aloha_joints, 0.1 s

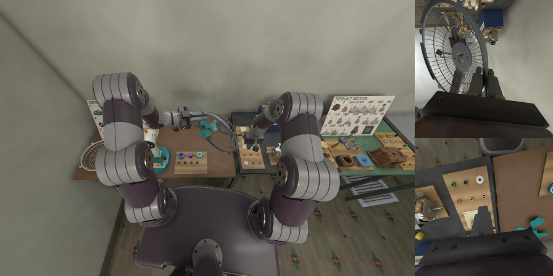R joints -1 27 36 91 0 25 -8, 444 -185 192, 1 0 -100, -14 99 0, 0. L joints 16 21 30 109 -87 -76 2, 467 79 393, 40 -89 -21, 89 33 31, 13. Torso joints 798. Base. Camera 14 7 901, 54 7 -84, 12 -99 0
[0.280, 0.368, 0.517, 1.906, -1.510, -1.327, 0.030, 0.14, -0.009, 0.468, 0.632, 1.586, 0.008, 0.441, -0.142, 0.00, 0.798, 0.000, 0.000, 0.000]

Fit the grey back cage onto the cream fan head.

[0.282, 0.369, 0.517, 1.906, -1.511, -1.331, 0.033, 0.00, -0.010, 0.467, 0.633, 1.587, 0.006, 0.440, -0.139, 0.00, 0.798, -0.005, 0.007, 0.082]
